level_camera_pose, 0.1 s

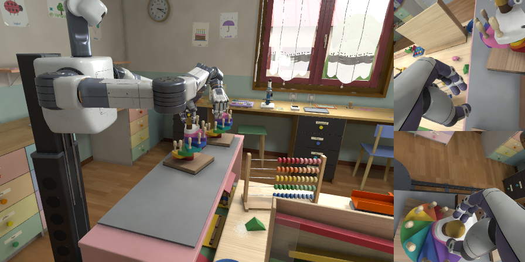R -29 303 1049, 11 98 -14, -62 18 76, 35, tips 15 22 124, 24 72 126, 6 72 125, -10 40 66, -22 39 59. L 106 322 1210, 0 100 0, -21 0 98, 22, tips 15 -28 124, 23 -65 125, 6 -65 126, -10 -40 66, -22 -39 60. Base. Camera 1322, 0 32 95, 100 -1 0
R493576512511598486438518576035t500500500i500500500m500500500r500500500l500500500 L526580552500600500479500598022t500500500i500500500m500500500r500500500l500500500 B500500500

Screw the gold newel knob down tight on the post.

R492576512517598493409518536036t500499500i500501500 L526581552r500500499
